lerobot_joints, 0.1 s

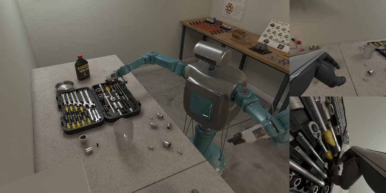R joints 116 91 -108 94 37 -70 33, 453 -704 897, -26 -54 -80, 87 -49 5, 5, tips 17 32 107, 18 59 108, 6 45 64. L joints 86 62 -16 81 96 -101 27, 519 394 1143, -6 -61 -79, -100 9 0, 17, tips 15 -24 124, 15 -70 126, 7 -43 74. Torso joints 193. Base. Camera 1230 618 1807, -54 -62 -57, -76 65 1
{"right_j1.pos": 115.7, "right_j2.pos": 90.7, "right_j3.pos": -108.1, "right_j4.pos": 93.6, "right_j5.pos": 37.0, "right_j6.pos": -70.4, "right_j7.pos": 33.2, "right_grip.pos": 5, "right_thumb_x.pos": 17.3, "right_thumb_y.pos": 31.9, "right_thumb_z.pos": 106.8, "right_index_x.pos": 18.1, "right_index_y.pos": 59.3, "right_index_z.pos": 108.3, "right_middle_x.pos": 6.2, "right_middle_y.pos": 44.7, "right_middle_z.pos": 64.2, "left_j1.pos": 85.9, "left_j2.pos": 62.2, "left_j3.pos": -15.9, "left_j4.pos": 80.7, "left_j5.pos": 96.5, "left_j6.pos": -101.2, "left_j7.pos": 26.8, "left_grip.pos": 18, "left_thumb_x.pos": 14.9, "left_thumb_y.pos": -24.4, "left_thumb_z.pos": 124.4, "left_index_x.pos": 15.0, "left_index_y.pos": -69.6, "left_index_z.pos": 125.6, "left_middle_x.pos": 6.6, "left_middle_y.pos": -43.0, "left_middle_z.pos": 73.8, "t1.pos": 192.6, "forward.pos": 0.0, "left.pos": 0.0, "turn_left.pos": 0.0}

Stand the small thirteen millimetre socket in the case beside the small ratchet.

{"right_j1.pos": 115.5, "right_j2.pos": 90.7, "right_j3.pos": -108.2, "right_j4.pos": 93.5, "right_j5.pos": 36.9, "right_j6.pos": -70.1, "right_j7.pos": 33.4, "right_grip.pos": 0, "right_thumb_x.pos": 16.3, "right_thumb_y.pos": 33.2, "right_thumb_z.pos": 105.5, "right_index_x.pos": 19.0, "right_index_y.pos": 54.5, "right_index_z.pos": 105.6, "right_middle_x.pos": 6.2, "right_middle_y.pos": 44.7, "right_middle_z.pos": 64.1, "left_j1.pos": 85.9, "left_j2.pos": 62.2, "left_j3.pos": -15.9, "left_j4.pos": 80.7, "left_j5.pos": 96.5, "left_j6.pos": -101.2, "left_j7.pos": 26.8, "left_grip.pos": 17, "left_thumb_x.pos": 15.0, "left_thumb_y.pos": -24.9, "left_thumb_z.pos": 124.4, "left_index_x.pos": 15.0, "left_index_y.pos": -68.9, "left_index_z.pos": 125.5, "left_middle_x.pos": 6.6, "left_middle_y.pos": -43.1, "left_middle_z.pos": 74.0, "t1.pos": 192.7, "forward.pos": 0.0, "left.pos": 0.0, "turn_left.pos": 0.0}
